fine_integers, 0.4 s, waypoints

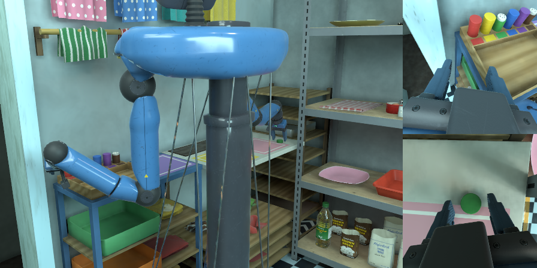R 231 -910 760, 10 -44 -89, -98 -22 0, 58. L 404 332 857, 73 -43 -53, -51 -86 0, 60. Base. Camera -889 970 1323, 66 -71 -24, -74 -68 -1
23117,-91015,75961,21822,-17514,5239,5807,40367,33215,85667,24558,-6777,13560,6003,0,0,0

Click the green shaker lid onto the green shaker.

23206,-91516,74861,21814,-17505,5255,5807,40367,33221,85651,24559,-6775,13559,6003,-8,-6,-1
